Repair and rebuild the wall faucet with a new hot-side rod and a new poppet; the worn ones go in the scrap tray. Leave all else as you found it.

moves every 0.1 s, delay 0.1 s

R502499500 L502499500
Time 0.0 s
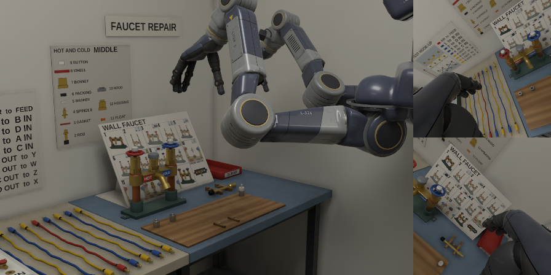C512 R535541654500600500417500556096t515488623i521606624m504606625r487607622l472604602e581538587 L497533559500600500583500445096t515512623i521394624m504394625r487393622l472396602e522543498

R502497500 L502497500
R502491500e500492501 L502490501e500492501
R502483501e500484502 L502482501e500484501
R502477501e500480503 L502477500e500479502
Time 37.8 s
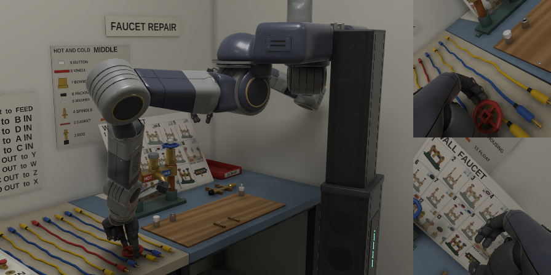C512 R495572678500600500416500554030t515524624i524569626m506569625r490540566l479539560e589551677 L452633545514599508545501411051t515487624i523421625m507421625r491460559l479460553e462524467

L503488501494500512500e509505490
L502492501496500508500e505505495
Lm499505499r499499499l500499499
hold
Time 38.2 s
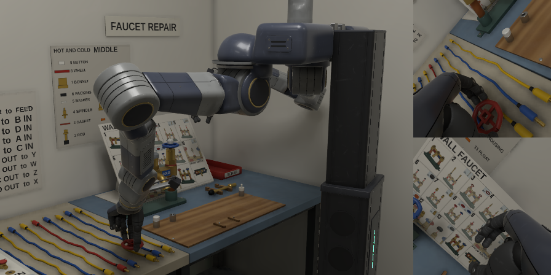C512 R495572678500600500416500554030t515524624i524569626m506569625r490540566l479539560e589551677 L452629545500600500545500411051t515487624i523421625m507421625r491459557l479459551e467526463

hold
L504490509501497500500r500498500
L508480519500493500500
L511480526500491500500
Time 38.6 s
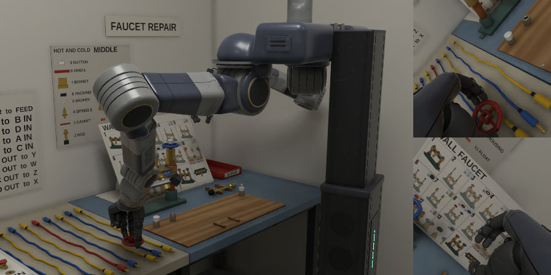C512 R495572678500600500416500554030t515524624i524569626m506569625r490540566l479539560e589551677 L453625549500600500550500413051t515487624i523421625m506421625r490457556l478458551e466526463

L513485530500490500500
L515491535500489500500e484532521
L516496539500489500500e480539532
L516498542500489500500e481544539
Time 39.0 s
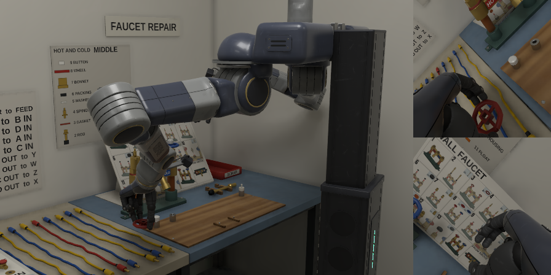C512 R495572678500600500416500554030t515524624i524569626m506569625r490540566l479539560e589551677 L458621562500600500561500421051t515487624i523421625m506421625r490457556l478458551e462535468

L516499542500489500500e484544545
L516499541500489501500e487540551
L516500541500488501500e491537556
L517499542500488501500e495532559
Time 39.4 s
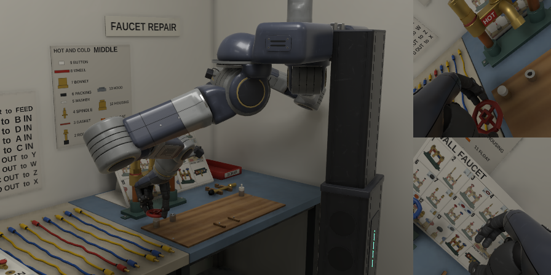C512 R495572678500600500416500554030t515524624i524569626m506569625r490540566l479539560e589551677 L465620581500600500574500432051t515487624i523421625m506421625r490457556l478458551e455553487

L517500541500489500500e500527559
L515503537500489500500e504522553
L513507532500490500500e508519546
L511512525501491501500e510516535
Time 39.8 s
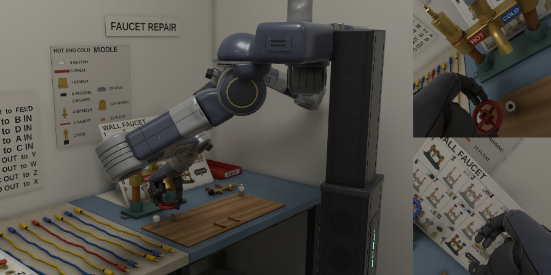C512 R495572678500600500416500554030t515524624i524569626m506569625r490540566l479539560e589551677 L472622600501600500585499447051t515487624i523421625m506421625r490457556l478458551e455567517

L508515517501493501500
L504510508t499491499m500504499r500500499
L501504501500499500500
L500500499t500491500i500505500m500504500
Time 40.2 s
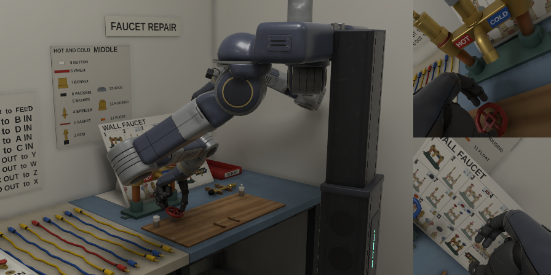C512 R495572679500600500416500554030t515524624i524569626m506569625r490540566l479539560e589551677 L474626605500600500588500453042t515482624i523424625m506424624r490457556l478458551e458571524

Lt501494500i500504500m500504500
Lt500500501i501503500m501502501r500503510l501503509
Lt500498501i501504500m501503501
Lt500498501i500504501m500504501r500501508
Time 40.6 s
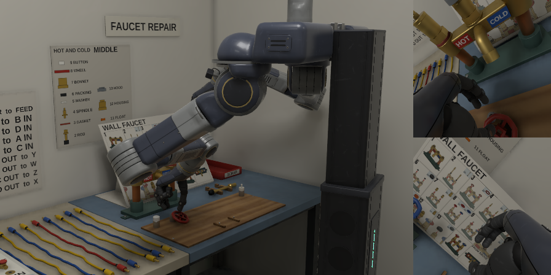C512 R495572678500600500416500554030t515524624i524569626m506569625r490540566l479539560e589551677 L474626605500600500588500453033t515477624i524429625m506428625r490460563l479461557e458571524

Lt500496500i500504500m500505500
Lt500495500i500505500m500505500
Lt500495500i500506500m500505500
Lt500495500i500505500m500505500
